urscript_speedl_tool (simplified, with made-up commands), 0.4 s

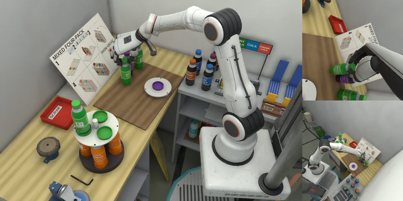R -134 960 1147, -8 94 33, -99 -3 -15, 22, tips 22 46 176, 33 90 178, 9 89 178, -14 57 91, -30 56 82. Camera 1125, 0 74 67, 100 0 0

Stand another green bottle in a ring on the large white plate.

speedl(in_tool([-0.018, 0.003, -0.050, 0.00, 0.00, 0.00]), a=5)
rq_move(242)
set_thumb([0.000, 0.005, -0.001])
set_index([-0.002, -0.011, -0.002])
set_middle([-0.002, -0.009, -0.002])
set_ring([0.000, 0.001, -0.013])
set_little([0.001, 0.002, -0.008])
